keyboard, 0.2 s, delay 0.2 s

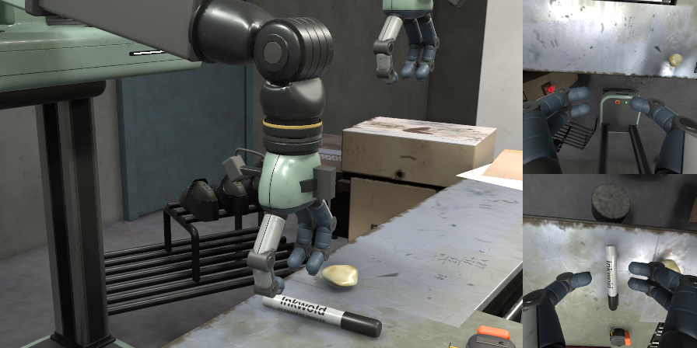R 32 289 619, 0 100 0, 51 0 86, 46, tips 0 -32 129, 12 31 130, -12 31 130. L 200 107 892, 0 100 0, -62 0 -78, 51, tips 0 35 132, 12 -34 133, -12 -34 133. Camera 327, 0 26 96, 100 0 0

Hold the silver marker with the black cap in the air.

R> f4 w1 x13 L> x1
